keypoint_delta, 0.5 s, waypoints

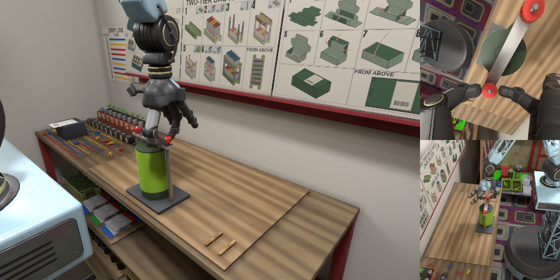R -125 280 681, 0 100 0, 37 0 93, 31, tips 0 -28 158, 30 117 163, 0 26 160, -30 124 157. Base. Camera 1275, -1 38 93, 100 2 0

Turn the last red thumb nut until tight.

R500500499528500494473500508t500500500i500504497m500499500r500500500 B500500500
